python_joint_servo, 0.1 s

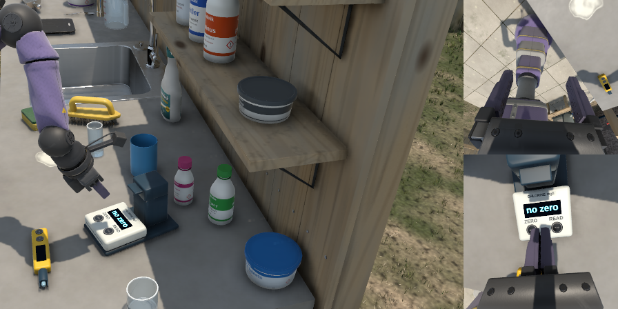R joints 126 41 124 107 112 45 47, 203 -489 133, 43 -23 -87, -47 -88 -1, 1. L joints 105 10 -85 89 103 -98 80, 325 -38 308, 0 0 -100, 0 -100 0, 68. Torso joints 521. Camera -522 -1073 826, 78 32 -54, 42 -90 9
right.servo_j([2.195, 0.708, 2.170, 1.866, 1.960, 0.783, 0.812])
right.gripper.move(0.001)
left.servo_j([1.838, 0.167, -1.481, 1.546, 1.805, -1.703, 1.405])
left.gripper.move(0.068)
torso.move(0.521)

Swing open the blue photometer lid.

right.servo_j([2.114, 0.816, 2.301, 1.798, 2.184, 0.866, 0.589])
right.gripper.move(0.000)
left.servo_j([1.838, 0.168, -1.481, 1.545, 1.805, -1.703, 1.404])
